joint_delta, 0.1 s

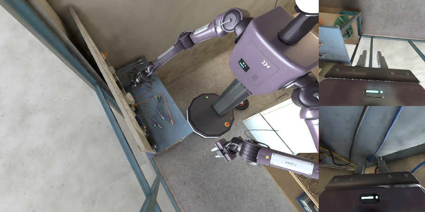R joints 28 37 -37 49 -11 -34 74, 633 -479 16, 53 -34 -78, 54 84 0, 34. L joints 57 73 -80 123 -63 -32 131, 407 270 165, 30 0 -96, 0 100 0, 30. Torso joints 859. Base. Camera 677 137 1125, -12 -29 -95, -87 50 -4

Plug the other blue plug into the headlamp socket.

R501500500499500501500500 L500499500499500500500500 B500500500
